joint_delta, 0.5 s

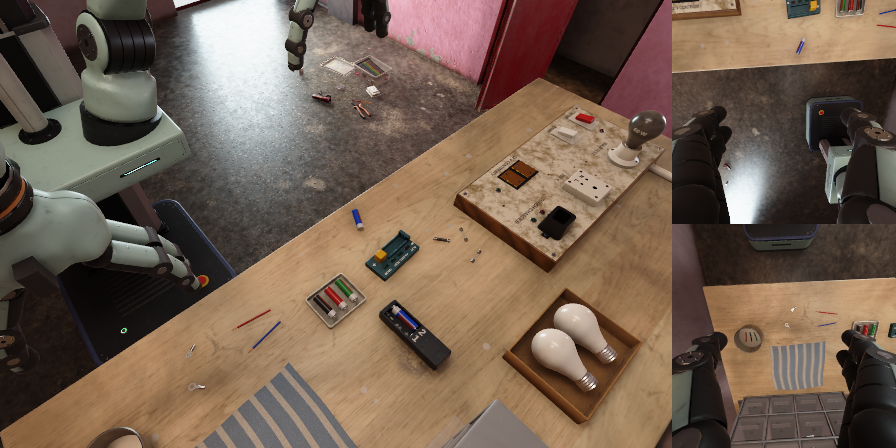R joints -31 50 -15 51 -39 107 -97, 675 -22 230, -2 3 -100, 11 99 2, 152, tips 0 -88 177, 15 87 179, -15 87 179. L joints 12 8 -1 83 -51 102 47, 498 463 305, 1 0 -100, 0 -100 0, 152, tips 0 88 177, 15 -86 178, -15 -86 178. Torso joints 406. Camera 984 43 625, -47 40 -78, 65 76 0

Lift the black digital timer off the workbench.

R527555493456648486828467t500516499i500480499m500480499 L471594522511564313661466t500484500i500521500m500521500
